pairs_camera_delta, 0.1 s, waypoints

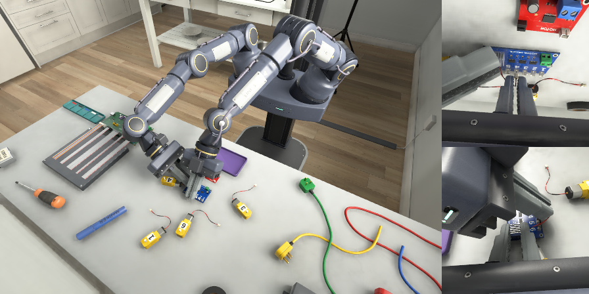R -95 103 704, 70 70 15, -52 64 -57, 13. L -86 135 666, -34 93 16, 87 37 -34, 5. Camera 610, -1 -67 -74

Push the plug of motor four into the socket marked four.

R: position x=+4 y=+12 z=+18 rotation rx=+1.8 ry=-0.8 rz=+0.2 grip=-13 | L: position x=+2 y=+7 z=+10 rotation rx=+0.7 ry=+0.9 rz=+0.2 grip=-5
